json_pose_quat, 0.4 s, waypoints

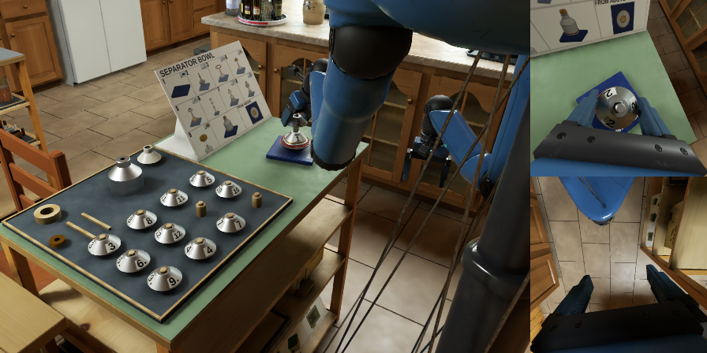R 360 -302 879, -2 1 -100, 75 66 -1, 94. L 669 -33 999, 55 1 -83, 2 -100 1, 69. Base. Camera -429 647 1579, 75 -40 -53, -45 -89 2
{"right": {"position": [0.360, -0.302, 0.879], "rotation": [0.011, -0.411, -0.912, 0.001], "gripper": 0.094}, "left": {"position": [0.669, -0.033, 0.999], "rotation": [0.000, 0.957, 0.010, 0.289], "gripper": 0.069}, "base": [0.000, 0.000, 0.000]}

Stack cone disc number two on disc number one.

{"left": {"position": [0.668, -0.034, 0.956], "rotation": [-0.001, 0.957, 0.011, 0.290], "gripper": 0.062}}
